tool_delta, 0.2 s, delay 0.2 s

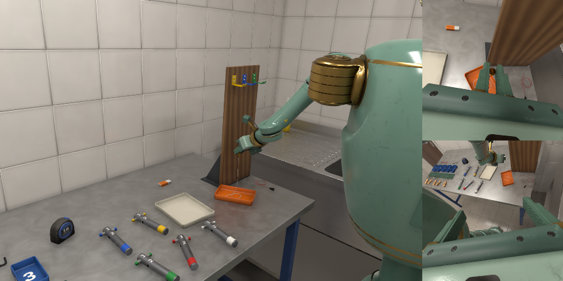R 619 179 1019, -81 56 14, 24 11 96, 110. L 132 447 1210, -43 63 65, 83 0 56, 13. Camera 1509, 1 32 95, 100 -4 0

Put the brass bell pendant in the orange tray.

R500500500 L446500545500498500494
